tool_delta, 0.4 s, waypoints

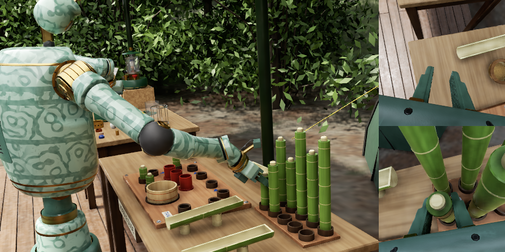R 210 562 1449, 68 69 24, 33 1 -94, 31. L -370 372 2091, 5 88 48, 100 -1 -9, 28. Base. Camera 660, -2 23 97, 100 8 0

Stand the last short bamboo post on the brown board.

R519498480500500500470 L500500500 B500500500
